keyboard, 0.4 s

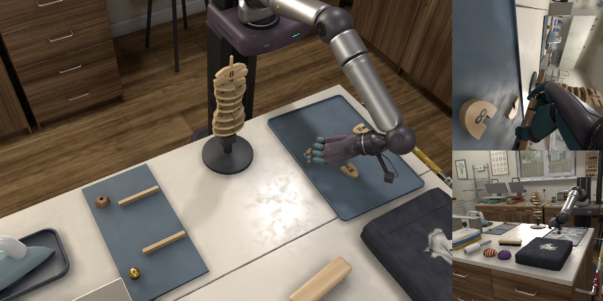R 276 1026 899, -38 60 70, -88 1 -48, 42, tips 15 8 124, 15 86 126, 6 44 74, -10 40 66, -21 39 60. Base. Camera 1950, 1 75 66, 100 -1 0

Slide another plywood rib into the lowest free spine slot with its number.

> d1 f2
